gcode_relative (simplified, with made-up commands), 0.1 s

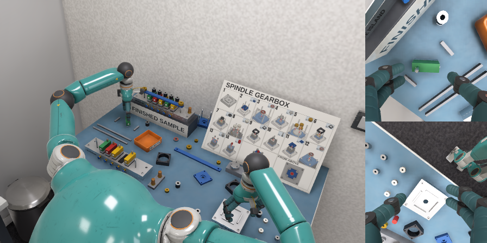R 298 -332 133, 0 0 -100, -65 76 0, 64, tips 0 -41 145, 12 40 147, -12 40 146. L 572 378 71, 0 0 -100, -72 -70 0, 68, tips 0 43 145, 12 -42 147, -12 -42 146. Base. Camera -378 -455 1014, 69 38 -62, 53 -85 7

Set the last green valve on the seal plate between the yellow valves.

T1 G91 G1 X0.0 Y0.0 Z0.0 A0.0 B0.0 C0.0 S64.2
T2 G91 G1 X0.2 Y0.0 Z-2.1 A0.0 B0.0 C0.0 S68.4
